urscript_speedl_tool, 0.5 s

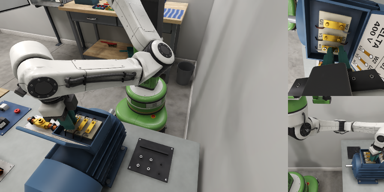R -234 404 276, 0 100 0, 5 0 -100, 16. Base. Camera 664, 0 71 70, 100 0 0

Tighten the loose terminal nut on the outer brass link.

speedl(in_tool([-0.001, 0.001, 0.001, 0.00, 0.00, 0.08]), a=5)
rq_move(254)
set_base([0.000, 0.000, 0.000])
